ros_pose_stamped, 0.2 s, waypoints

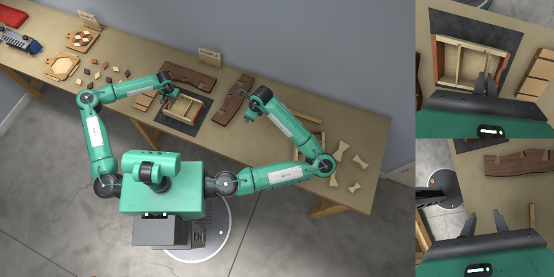R 410 -370 1101, 8 17 -98, 90 -43 0, 41. L 610 46 938, 1 0 -100, 38 93 0, 5. Base. Camera -155 -253 2204, 38 7 -92, 0 -100 -7
right_pose: {position: {x: 0.4096, y: -0.3695, z: 1.1013}, orientation: {x: -0.841, y: -0.532, z: -0.078, w: 0.050}}
right_gripper: {position: 0.0405}
left_pose: {position: {x: 0.6096, y: 0.0460, z: 0.9382}, orientation: {x: 0.191, y: 0.982, z: 0.000, w: 0.004}}
left_gripper: {position: 0.0052}
base: {forward: 0.0000, left: 0.0000, turn_left: 0.000}

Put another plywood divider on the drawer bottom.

right_pose: {position: {x: 0.4093, y: -0.3693, z: 1.1016}, orientation: {x: -0.841, y: -0.533, z: -0.078, w: 0.050}}
left_pose: {position: {x: 0.6074, y: 0.0351, z: 0.9293}, orientation: {x: 0.218, y: 0.976, z: -0.001, w: 0.006}}
left_gripper: {position: 0.0002}
base: {forward: -0.0005, left: 0.0004, turn_left: 0.001}
